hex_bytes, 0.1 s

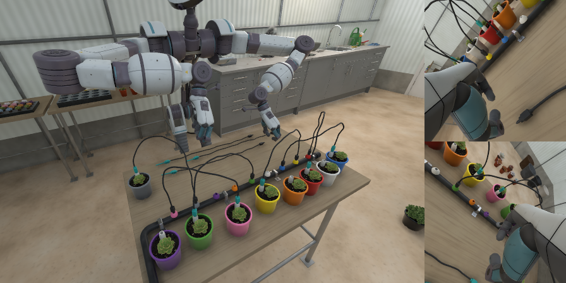R -72 421 691, -35 93 9, 36 22 -91, 18, tips 24 32 133, 25 86 135, 9 55 93. L 322 585 932, 22 97 12, -46 0 89, 10, tips 24 -37 133, 26 -80 135, 8 -54 93. Base. Camera 637, -2 54 84, 100 3 0

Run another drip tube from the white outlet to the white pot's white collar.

8777738F97F478186FD9C80080080080080080080080080075C88E8367F4761801EA1800800800800800800800800800800800800
